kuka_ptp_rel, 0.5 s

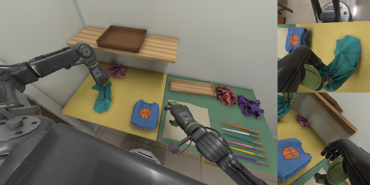R joints 13 41 -51 144 5 -64 37, 336 -44 193, 30 22 -93, 75 55 37, 48, tips 15 15 124, 21 78 126, 4 78 125, -13 79 122, -28 81 110. L joints 53 73 -59 100 93 -83 -107, 412 389 179, 37 23 -90, 54 73 41, 2, tips 17 -29 124, 19 -46 124, 4 -46 125, -13 -47 122, -28 -90 109. Torso joints 460. Base. Head 20 55. Camera 90 27 678, 54 20 -82, 34 -94 0

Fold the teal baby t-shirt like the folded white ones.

R: GRIP(47.7)
L: PTP_REL {A1 -1.94, A2 -4.17, A3 -0.09, A4 -7.71, A5 -1.17, A6 4.92, A7 -5.55}
L: GRIP(0.0)
